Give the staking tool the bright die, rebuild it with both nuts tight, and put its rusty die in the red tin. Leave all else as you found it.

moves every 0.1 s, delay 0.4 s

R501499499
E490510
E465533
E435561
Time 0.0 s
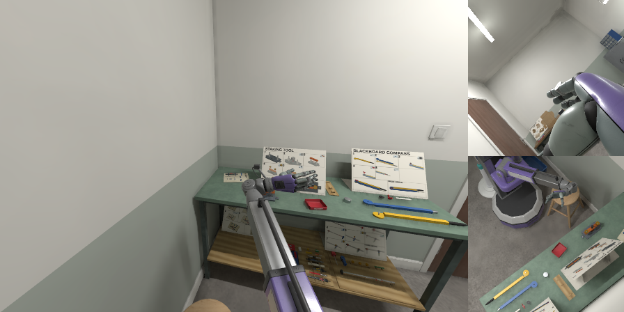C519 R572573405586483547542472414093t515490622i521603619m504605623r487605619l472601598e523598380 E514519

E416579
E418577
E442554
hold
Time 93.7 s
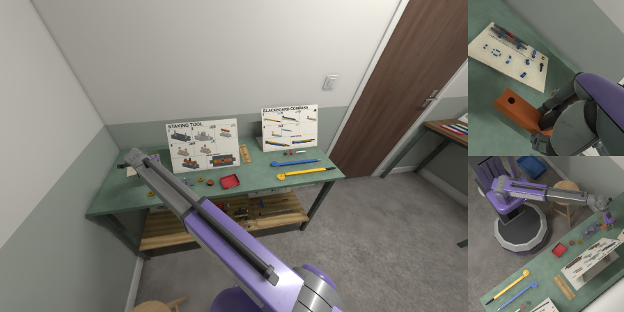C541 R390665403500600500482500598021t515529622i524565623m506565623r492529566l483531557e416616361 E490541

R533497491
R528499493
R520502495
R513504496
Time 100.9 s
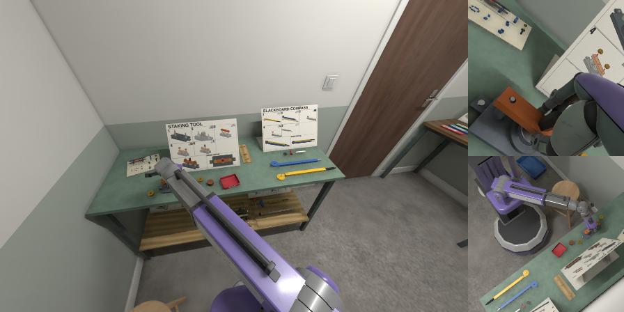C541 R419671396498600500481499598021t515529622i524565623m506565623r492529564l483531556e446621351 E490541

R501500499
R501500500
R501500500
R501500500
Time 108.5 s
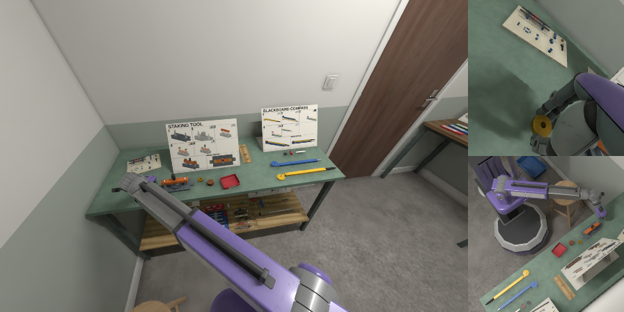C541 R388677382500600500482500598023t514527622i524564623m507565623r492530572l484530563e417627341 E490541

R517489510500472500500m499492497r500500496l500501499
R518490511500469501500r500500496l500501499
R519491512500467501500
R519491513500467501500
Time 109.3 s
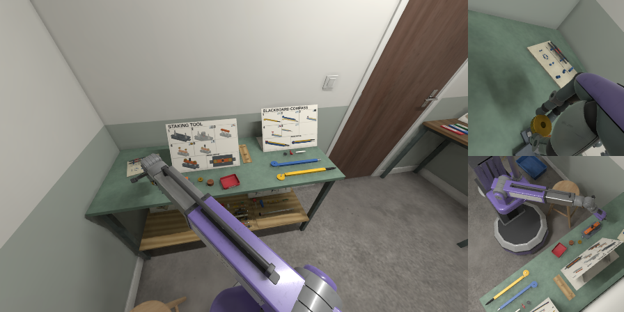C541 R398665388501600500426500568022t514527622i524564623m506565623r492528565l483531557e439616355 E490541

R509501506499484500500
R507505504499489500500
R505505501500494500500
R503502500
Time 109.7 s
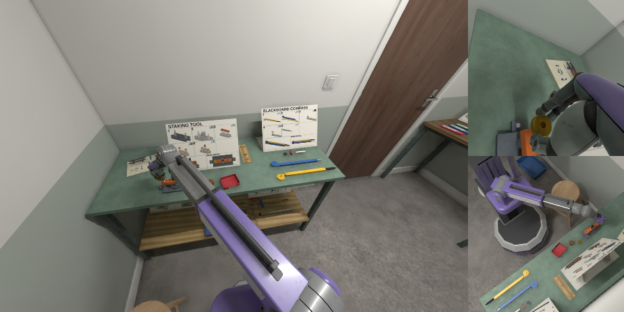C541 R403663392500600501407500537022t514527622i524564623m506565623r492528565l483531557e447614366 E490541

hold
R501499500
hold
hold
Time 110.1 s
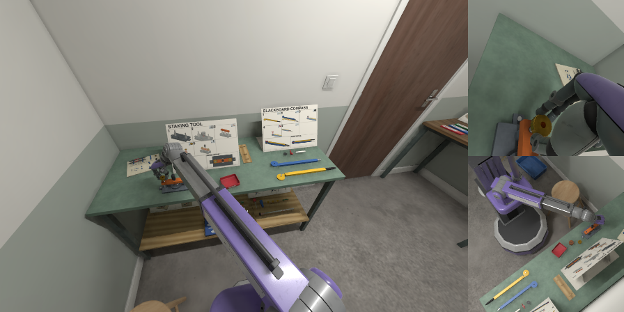C541 R405665393500600500404500527022t514527622i524564623m506565623r492528565l483531557e449615370 E490541

R500499499
R500500499
R500502499
R501503499
R501503499
R501503499
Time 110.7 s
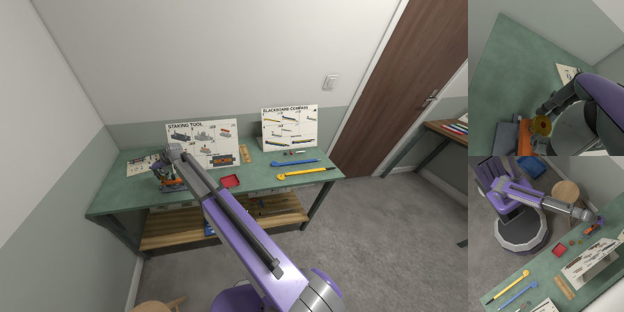C541 R405665393500600500404500528022t514527622i524564623m506565623r492528565l483531557e449616370 E490541

R501503499
R501503499
hold
hold
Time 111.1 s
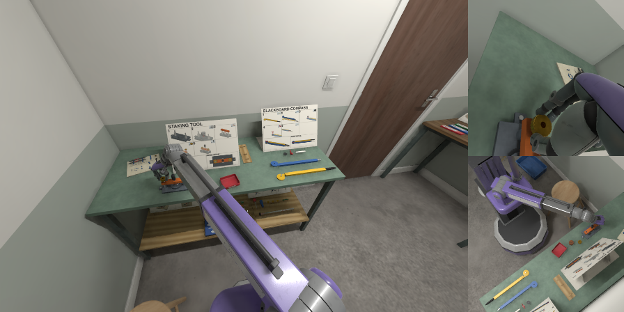C541 R405667393500600500404500528022t514527622i524564623m506565623r492528565l483531557e448617370 E490541

R501500500500517500500
R501500500500534500500
R501500499500543500500
R501500499500544500500t504516495m500493498r500501498
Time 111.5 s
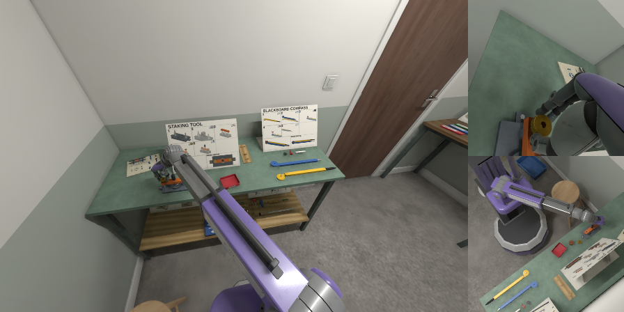C541 R405668393500600500404500528022t514527622i524564623m506564623r492528565l483531557e448618370 E490541

R501500499501544500500
R501500499501545500500
R500500499501545500500
R500500499501542499500
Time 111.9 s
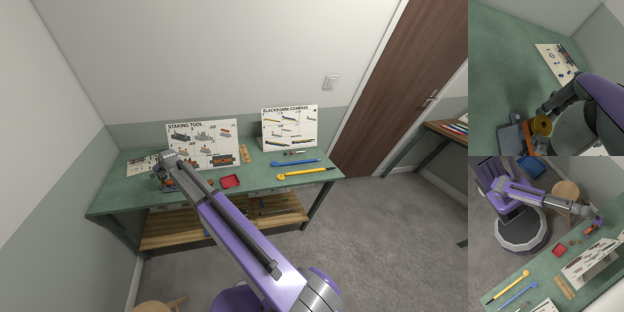C541 R405668393500600499430501571022t514527622i524564623m506565623r492528565l483531557e444618358 E490541

R500499499501528499500
hold
hold
hold
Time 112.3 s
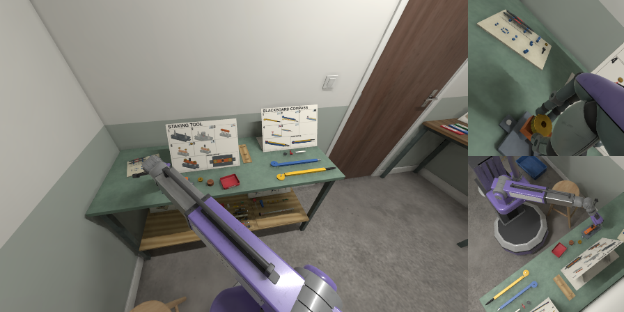C541 R405668393500600500482500598022t514528622i525564623m506565623r492529564l483531557e433618350 E490541

Rt502508498i499495499m500496499
Rt500499500i500499500m500499500r500500501l501500500
Ri500501500m500501500r500499500l501500500
Rr500500499l499500500
Rt501499500i500501500m500501500r500500499l499500500
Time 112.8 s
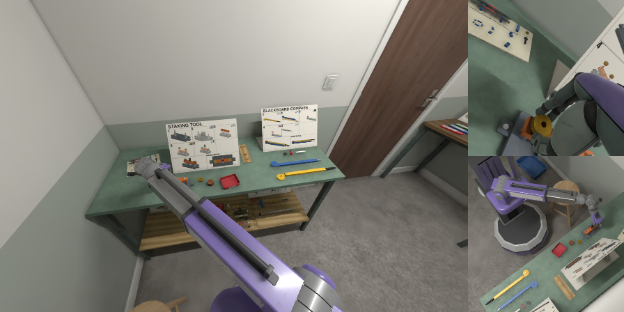C541 R405668393500600500493500600024t513526622i525565623m506566623r493529565l483531557e430618350 E490541

Ri500501500m500501500
R500499500500497495500t500495500i500505500m500505500r500500501l501500501
R500500500501494489500t500492500i499510499m500510499r499501506l500500506
R499500500502493485500t501494500l500500509
R498500497502493486500t501498500i499505499m501504499l500499508
R493500486501495491500r500501503l500501507
R491499476r500501503
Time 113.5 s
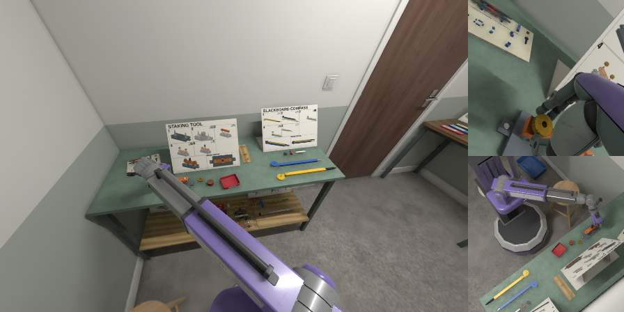C541 R405668393502600500492500600028t514525622i525567623m506569624r493529564l482531557e429618350 E490541

R501499483r500501503l500502505
R514499495m500494500r499501503l500501502
R524499502m499487499r499501503l500501502
R527499505m498484499l501501502
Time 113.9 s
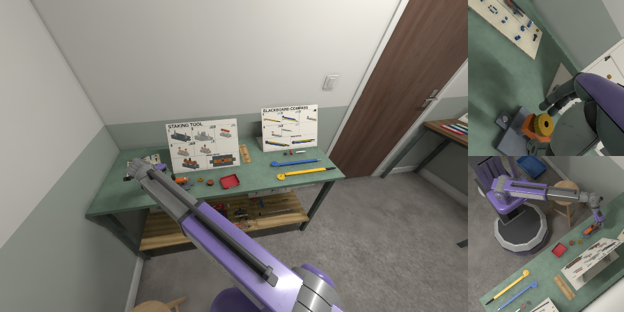C541 R404668392520598503482500598042t515520622i524575623m506577622r492530572l482530565e423619348 E490541

R514500521i497491500m499486498
R498499538i497486500m500496499r500499501
R484499530i499493500m500503500
R479499510i500499500
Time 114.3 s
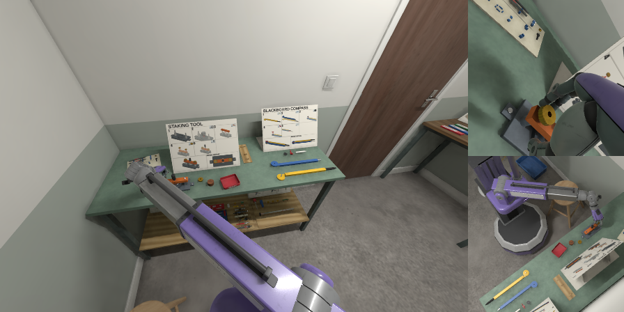C541 R407668389520598504481500598049t515520622i526584623m507583624r491532576l481532569e426619344 E490541

R475499497i500502500
R476499493t510508500m500502500
R487498477t515512499
R504499462t511515498
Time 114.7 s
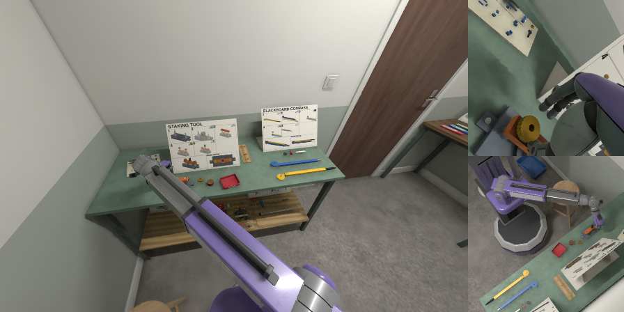C541 R407668399521598503482501598042t512516622i523573623m506572622r491531578l482532570e425619355 E490541

R519498469t502504499
R524498489t498499500
R528500502m499490499
R527500505t498498501i500498500m499486499
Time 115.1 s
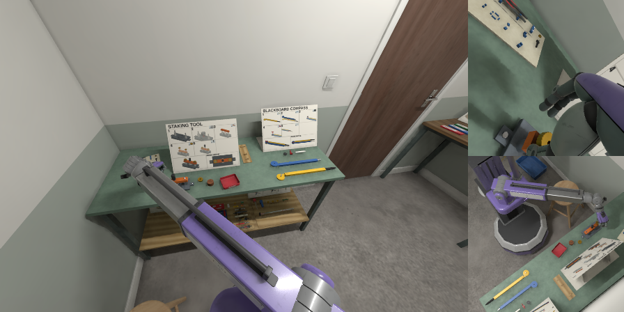C541 R400668393521598503482500598041t517520622i523575623m506576622r491531579l482532570e419619347 E490541

R513500521i498490500m500488498
R497499538i498487500m500497500
R483499530m500502501
R479499509i500499500
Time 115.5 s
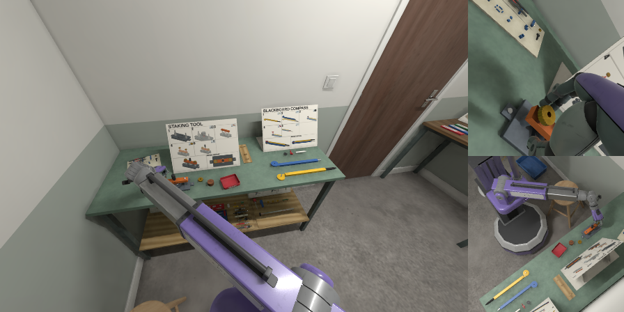C541 R408668389520598504481500598047t516521622i526586623m506579623r491531579l482532570e428619345 E490541

R476499496i500502500
R476499493t509509499
R488498477t513514498
R505499462t509515497
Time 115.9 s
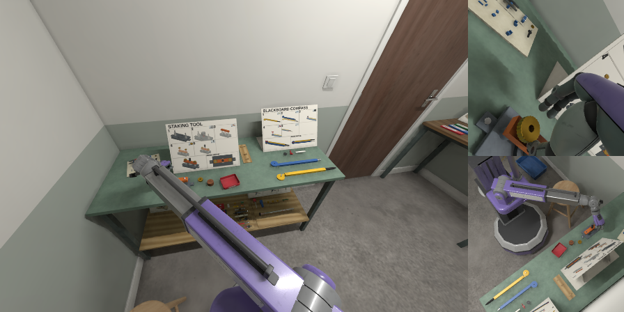C541 R406668399521598503482501598045t509514623i523573623m506574623r491531579l482532570e423619355 E490541

R519498469t502504499
R524499489t498498501
R527500502m498490498
R526500505m498486498
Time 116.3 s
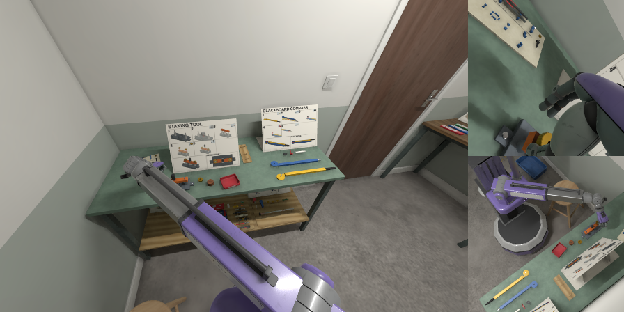C541 R400669393520598503482500598040t516520621i524575623m506575623r491531579l482532570e420619347 E490541

R513499521t499499500i498490500m499488497
R497499538500501499500i498487500m500497499
R484499531i499493500m500502500
R479500510i500499500
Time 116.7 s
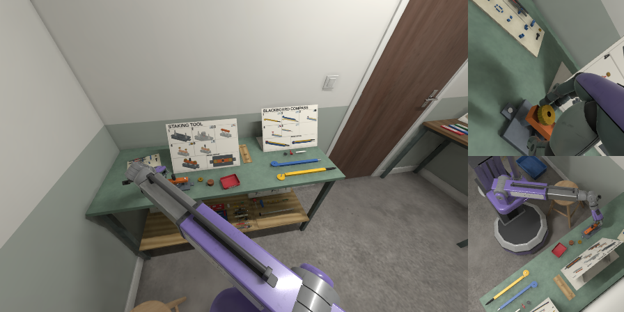C541 R407668389520598504481500598048t516521622i526584623m507583624r491531579l482532570e426619344 E490541

R476499497i500502500
R475499493t509508500m500501501
R487498477t514512499
R504499462t512515498
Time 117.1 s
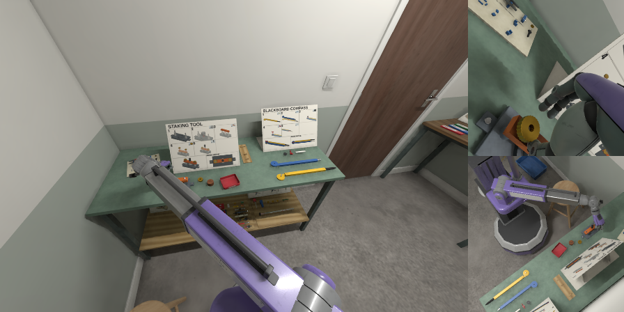C541 R406669399521598503482501598045t510514622i523573623m506574622r491531579l482532570e423619355 E490541

R519498469t503504499
R524498490t498499500
R527500502m499490498
R526500505t498498501m499486498
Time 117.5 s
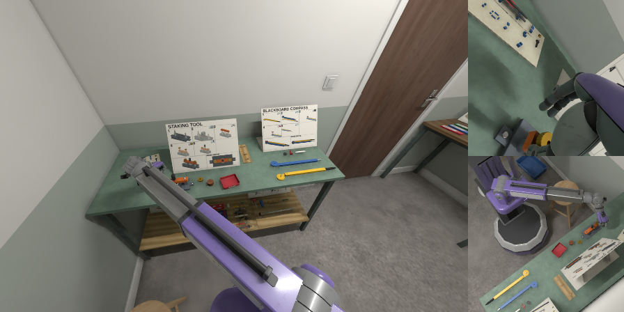C541 R400669393521598504482500598041t516520622i524575623m506575623r491531579l482532570e419619347 E490541

R513499521i497491500m500489497
R497499538i497487500m500497499
R484499531i499494500m500502501
R479500510i500499500
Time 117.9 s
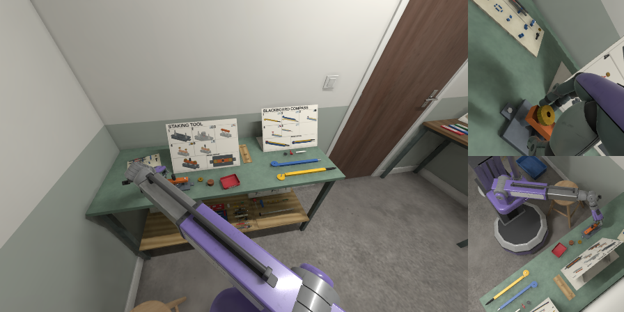C541 R407668389520598504482499598047t516521621i526584623m506582624r491531579l482532570e426619344 E490541

R476499496i501502500
R476499493t509509499m500501500
R488498477t513514499
R505499462t509515498
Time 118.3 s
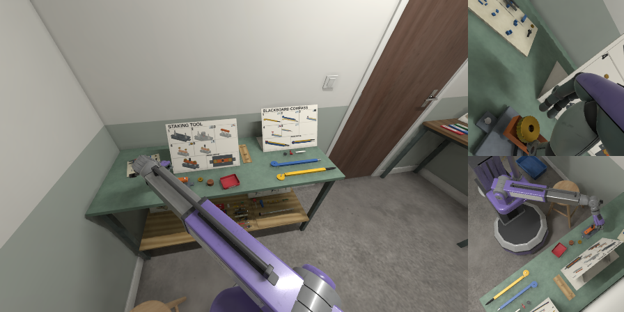C541 R406669399521598503482501598045t510514623i523574623m506574622r491531579l482532570e423619355 E490541

R519498468t502504499
R523498489t498499500
R527500502t497497501m498490499
R526500505m498486498
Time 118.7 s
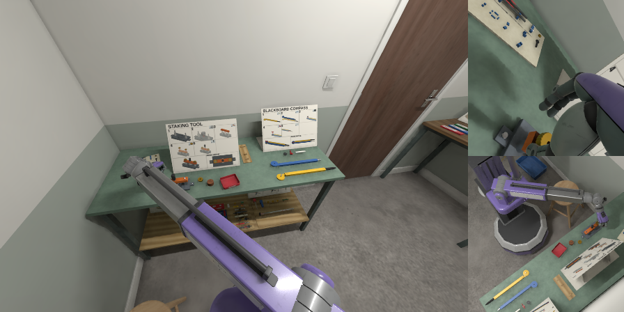C541 R400669393521598504482500598040t516520622i524576623m506575623r491531579l482532570e419619347 E490541

R514499521i497491500m499488498
R497499538i497487500m500497499
R484499531m500502501
R479500510i500499500
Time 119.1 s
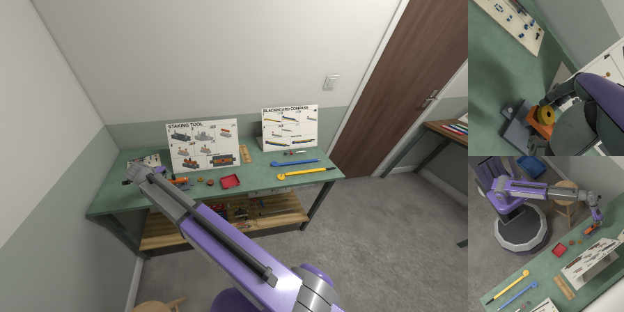C541 R408669389520598504482499598047t516521622i526585623m506579623r491531579l482532570e428619345 E490541

R476499497t503504499i500502500
R477499495t509508499
R494498490t514513499
R514499485t511516497
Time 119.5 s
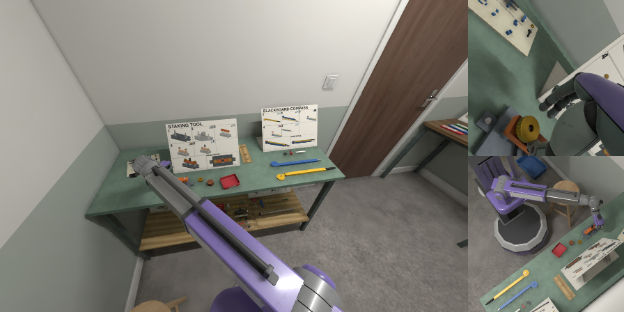C541 R407669399521598503482501598043t512516623i523574623m506573622r491531579l482532570e425619355 E490541

R519498486t505510498
Rt501506499
Rt497498501
Rt496495501
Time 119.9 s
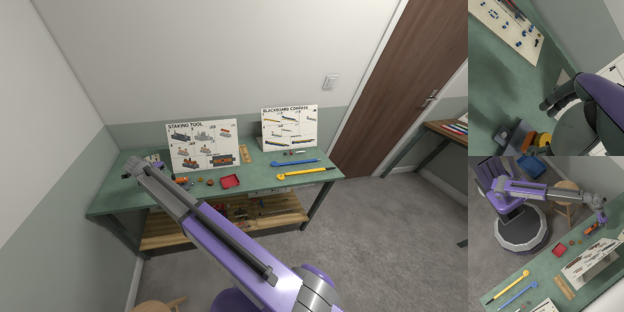C541 R400669397521598504482500598045t515516622i523575623m506575623r491531579l482532570e418619353 E490541

Rt496495501
R498499492
R492499480
R495499478
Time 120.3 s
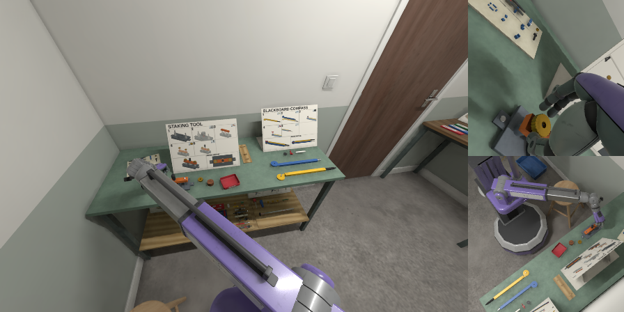C541 R405669394521598504482500598036t519525621i523576623m506575623r491531579l482532570e423619349 E490541

R507499489
R520499499m501490498
R527499502i500499500m500486497
R521499512i498493500m500486497
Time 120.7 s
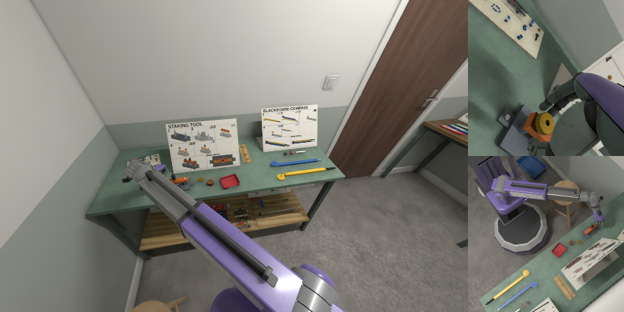C541 R403669389521598504483500598044t515520622i523576623m506581624r491531579l482532570e421619345 E490541

R505499532i497487500
R489500536i498488500m500501501
R480500520i500498500
R477499501i501502500m500504501
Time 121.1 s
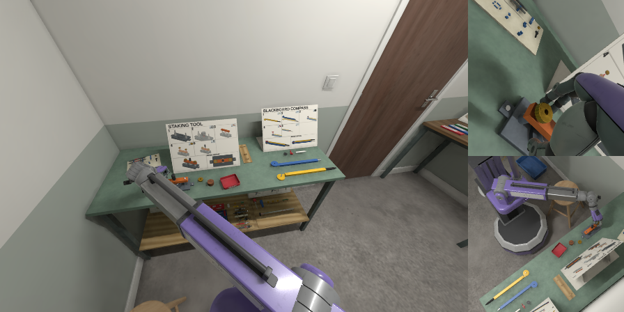C541 R408669389520598504482500598048t515520622i526586623m506578623r491531579l482532570e427619344 E490541

R475498496t506507500
R481498486t512510499
R496499468t513515498
R513499463
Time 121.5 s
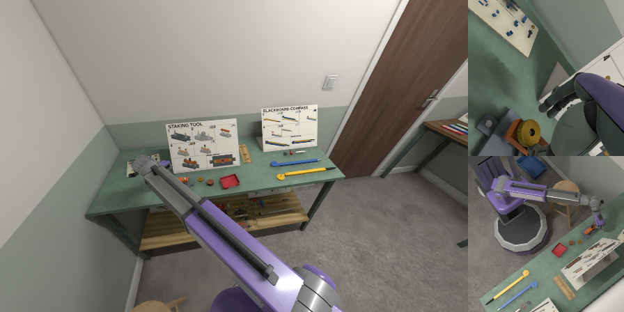C541 R406669399521598503482501598045t510513622i523572623m506574623r491531579l482532570e423619355 E490541

R522498480t500501500
R526499497t497498501
R528500502t497497501m498487499
R521499512m499487498
